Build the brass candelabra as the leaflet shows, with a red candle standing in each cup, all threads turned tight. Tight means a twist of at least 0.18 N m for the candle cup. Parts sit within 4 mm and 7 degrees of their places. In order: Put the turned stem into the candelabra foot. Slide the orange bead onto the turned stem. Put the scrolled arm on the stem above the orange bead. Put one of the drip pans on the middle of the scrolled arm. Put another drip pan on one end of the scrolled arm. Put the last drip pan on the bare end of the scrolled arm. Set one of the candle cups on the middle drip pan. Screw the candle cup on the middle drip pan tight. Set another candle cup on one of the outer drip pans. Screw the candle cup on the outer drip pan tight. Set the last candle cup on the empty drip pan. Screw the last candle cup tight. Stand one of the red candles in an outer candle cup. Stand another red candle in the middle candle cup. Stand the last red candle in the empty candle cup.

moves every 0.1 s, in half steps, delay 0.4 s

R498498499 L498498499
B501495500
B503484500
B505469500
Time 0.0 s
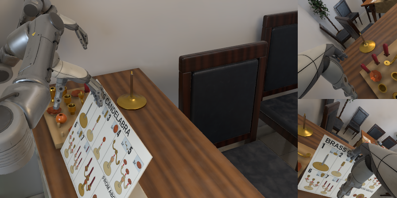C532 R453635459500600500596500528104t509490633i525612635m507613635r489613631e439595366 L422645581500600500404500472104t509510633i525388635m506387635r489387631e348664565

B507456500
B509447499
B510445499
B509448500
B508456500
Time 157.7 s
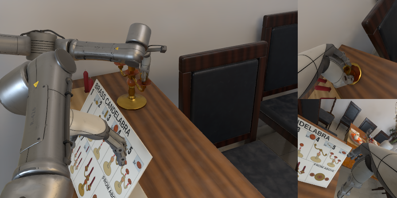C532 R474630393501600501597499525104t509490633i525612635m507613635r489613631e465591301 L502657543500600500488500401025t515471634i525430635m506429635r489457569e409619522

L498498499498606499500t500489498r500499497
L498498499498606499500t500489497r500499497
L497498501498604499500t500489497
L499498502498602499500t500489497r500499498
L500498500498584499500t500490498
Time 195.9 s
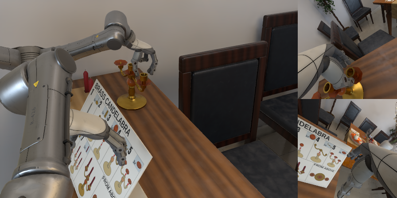C532 R474630393501600500597499525104t509490633i525612635m507613635r489613631e465591301 L501653543500600500414500449040t514477634i526421636m507421635r489456571e397635522

L426470500
L402490503
L394510502
L391526503
L391532503
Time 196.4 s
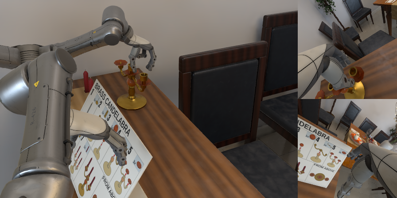C532 R474630393500600500597499525104t509490633i525612635m507613635r489613631e465591301 L498648543500600500414500449045t514480634i525418636m507418635r489456571e395635524

L392534504
L394536505
L394538505
L394538505
L394540505
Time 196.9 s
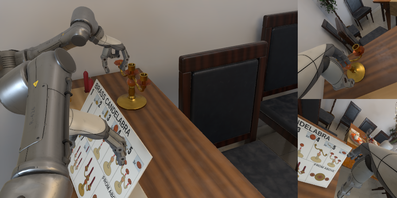C532 R474630393501600500597499525104t509490633i525612635m507613635r489613631e465591301 L470651544501600500414501449046t514480634i525418636m507418635r489456571e371644529

L396542506500500500500
L400544507
L409544508
L435538505
L463530502
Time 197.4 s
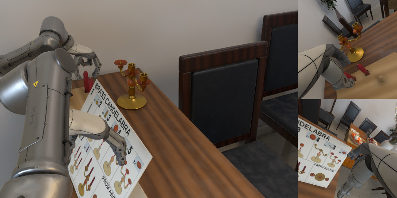C532 R474630393501600500597499525104t509490633i525612635m507613635r489613631e465591301 L442661546501600500414501449046t514480634i525418636m507418635r489456571e342652527

L484516499
hold
L499498497
hold
L498500499
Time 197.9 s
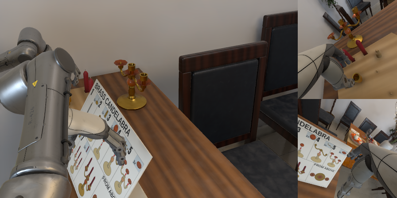C532 R474630393501600500597499525104t509490633i525612635m507613635r489613631e465591301 L422672548501600500414501449046t514480634i525418636m507418635r489456571e320655520

L500508500
L501520498
L501536498
L498550499
L498548499500502500500
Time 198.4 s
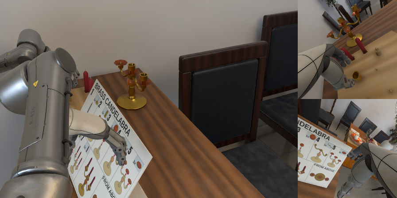C532 R474630393501600500597499525104t509490633i525612635m507613635r489613631e465591301 L422673548500600500414500449046t514480634i525418636m507418635r489456571e319655519

L497536498
L497524498500500500500
L499518497
hold
L499500497
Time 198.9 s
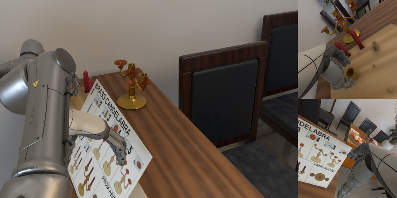C532 R474630393501600500597499525104t509490633i525612635m507613635r489613631e465591301 L422685548500600500413500450046t514480634i525418636m507418635r489456571e318658515

L498498499
Lt501496500i500504499m500503500
Lt501493500i500508499m500507500
Lt502490500i500511500m500510500
Lt502489500i500511500m500511500
Lt502490500i500509500m500510500
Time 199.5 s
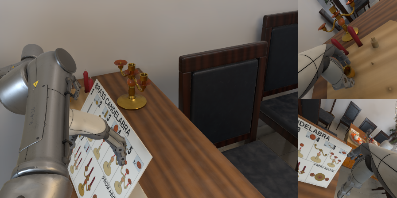C532 R474630393501600500597499525104t509490633i525612635m507613635r489613631e465591301 L422688548500600500413500450046t514480634i525418636m507418635r489456571e318660514

Lt500500499i500499500m500499500
Lt500495498i500499499m500500498r500500498
Lt501489496i499501498m500502497r500500497
Lt501490498i499503499r500500497
Lt501490498i499506499m500505499r500500497
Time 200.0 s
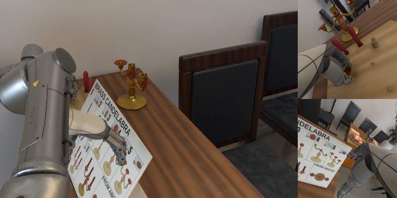C532 R474630393501600500597499525104t509490633i525612635m507613635r489613631e465591301 L422688548500600500413500450026t515472635i526430636m507429636r489456571e318660514

Lt500491498r500500497
Lt500491498m500506499r500500497
Lt500490498r500500497
Lt500490498r500499497
Lt500489498r500499497
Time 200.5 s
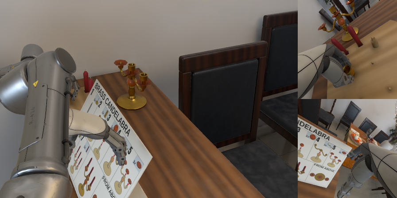C532 R474630393501600500597499525104t509490633i525612635m507613635r489613631e465591301 L422688548500600500413500450026t515470633i525429635m507428635r489456567e318660514

Lt500489497r500499497
Lt500489497
L498490499t500489497r500499498
L498476499t500489498r499498499
L497468505500494500500t500490498
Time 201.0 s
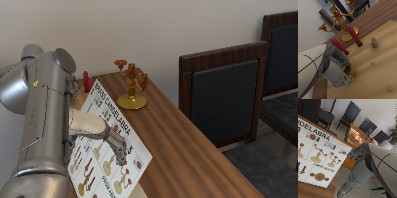C532 R474630393501600500597499525104t509490633i525612635m507613635r489613631e465591301 L422688548500600500413500450026t515471634i525430635m507429635r489455562e318660514

L492468519500484500500t500490498
L489470546500476500500t500489497
L484468576500468500500t500489497
L484466595502462501500t500489497
L490466601503460499500t500490498
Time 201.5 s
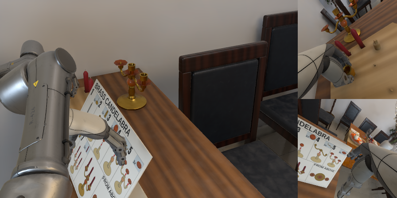C532 R474630393501600500597499525104t509490633i525612635m507613635r489613631e465591301 L422684550500600500415500447026t515471634i525429635m507429635r489453560e318659515

L496466598503462499500t500490498
L502466592502462501500t500490498
L512466584502460501500t500489497
L520464575504460500500t500489497
L530464565504460500500t500489497
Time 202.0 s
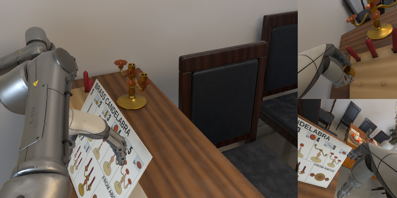C532 R474630393501600500597499525104t509490633i525612635m507613635r489613631e465591301 L419676572500600500436500423026t515471634i525429635m507429635r488453560e325657520

L538462556504462500500t500490498
L548462543503462499500t500490498
L558462533502460501500t500490498
L569462519503460502500t500489497
L577460507504462500500t500489497
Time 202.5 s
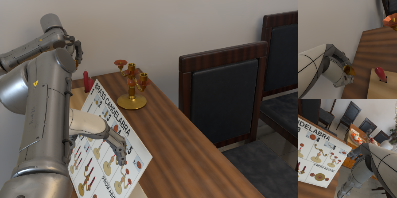C532 R474630393501600500597499525104t509490633i525612635m507613635r489613631e465591301 L424667593500600500468500405025t515470634i525429635m507429635r488453560e342651528

L586460492503462499500t500489497
L594462480502462501500t500490497
L598464466502464501500t500490498
L599466457502466501500t500490498
L594474451502472501500t500490498
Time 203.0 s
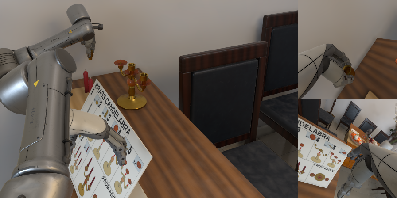C532 R474630393501600500597499525104t509490633i525612635m507613635r489613631e465591301 L442658600499600501504501400025t515470634i525429635m507429635r488453560e370643531

L586482448503478499500t500489497
L564492456503486499500t500489497
L535504472t500489497
L513510487t500490498
Lt500490498
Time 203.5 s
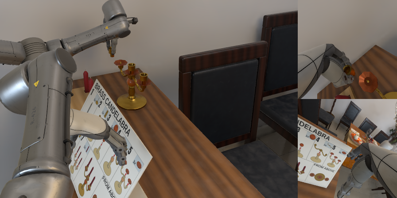C532 R474630393501600500597499525104t509490633i525612635m507613635r489613631e465591301 L468651590498600501534501406026t515471634i525429635m507429635r488453560e402628523

Lt500490498
Lt500489497i500504499
Lt500489497
L497498498t500489497
L497504498499500497500t500490498
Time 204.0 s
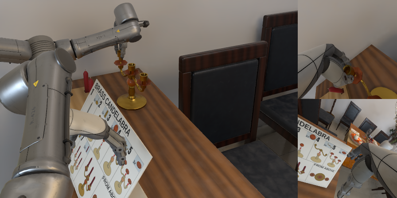C532 R474630393501600500597499525104t509490633i525612635m507613635r489613631e465591301 L475652586498600502538502407026t515471634i525429635m507429635r488453560e412624517

L496508500498500496500t500490498m499506498
L494508498497500498500t500490498
L495506497t500490497
L498508496499500497500t500490497
L499508497t500490497
L497508498500500500500t500490498
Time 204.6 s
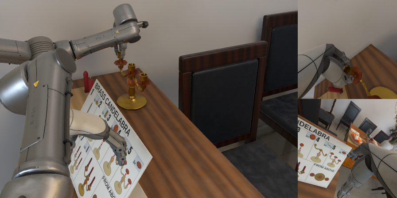C532 R474630393501600500597499525104t509490633i525612635m507613635r489613631e465591301 L475654586499600501538501407025t515470634i526429635m507429635r488453560e411625517

Lt500490498
Lt500489498
Lt500489497
Lt500489497
L497498498500506500500t500490497
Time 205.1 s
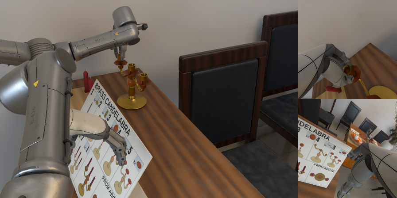C532 R474630393501600500597499525104t509490633i525612635m507613635r489613631e465591301 L475657586500600500538500407025t515471634i526430635m506429635r488453560e410626517

L497498498500524500500t500490497
L498498499500546500500t500490497i499505499e454528523
L498498499500572500500t500490498
L496498500498592499500t500489498m501504498
L496498500498598499500t500489498i499504499
L498498499499598497500t500489497
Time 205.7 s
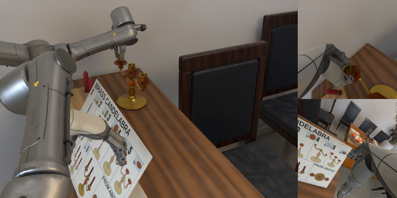C532 R474630393501600500597499525104t509490633i525612635m507613635r489613631e465591301 L475657586500600500526500404025t515470634i526429635m506429635r488453560e408628517

L498498499499600497500t500489497
L498498499499600497500t500489497
L498498499498600499500t500490498
L498498499498600499500t500490498
L498498499499600497500t500490498
